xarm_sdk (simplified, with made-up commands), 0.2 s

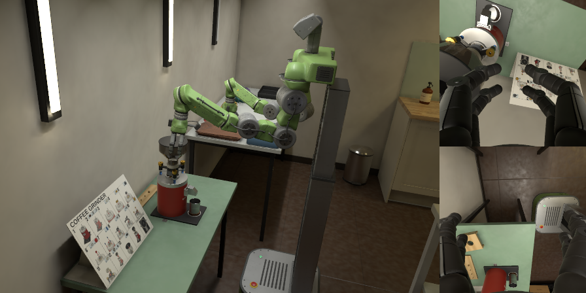R 469 -339 1020, 0 0 -100, -100 0 0, 126, tips 18 -81 143, 18 81 143, -18 81 143, -18 -81 143. L 546 363 1133, 12 2 -99, -26 97 -1, 33, tips 18 25 146, 18 -24 146, -18 -24 147, -18 24 146. Base. Camera 10 1777 1811, 21 -89 -40, -96 -26 7
right.set_servo_cartesian([468.6, -339.3, 1020.2, -179.9, 0.1, -90.0])
right.set_gripper_position(850)
right.move_thumb(18.2, -81.2, 142.6)
right.move_index(18.4, 80.5, 142.6)
right.move_middle(-18.4, 81.0, 142.6)
right.move_ring(-18.4, -81.3, 142.8)
left.set_servo_cartesian([545.6, 362.6, 1133.4, -179.3, 6.9, -165.1])
left.set_gripper_position(222)
left.move_thumb(18.4, 24.6, 146.4)
left.move_index(18.4, -24.4, 146.4)
left.move_middle(-18.4, -24.1, 146.8)
left.move_ring(-18.4, 23.7, 146.2)
base.move(0.0, 0.0, 0.0)

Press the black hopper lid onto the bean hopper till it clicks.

right.set_servo_cartesian([468.6, -339.7, 1019.8, -179.9, 0.1, -90.0])
right.move_thumb(18.2, -81.1, 142.7)
right.move_index(18.4, 80.6, 142.6)
right.move_middle(-18.4, 81.1, 143.0)
right.move_ring(-18.4, -81.2, 142.9)
left.set_servo_cartesian([514.3, 412.0, 1103.6, -179.6, 6.7, -165.0])
left.set_gripper_position(220)
left.move_thumb(18.4, 24.5, 146.1)
left.move_index(18.4, -24.0, 146.4)
left.move_middle(-18.4, -23.8, 146.6)
left.move_ring(-18.4, 24.1, 146.3)
base.move(0.0, -0.2, 0.0)
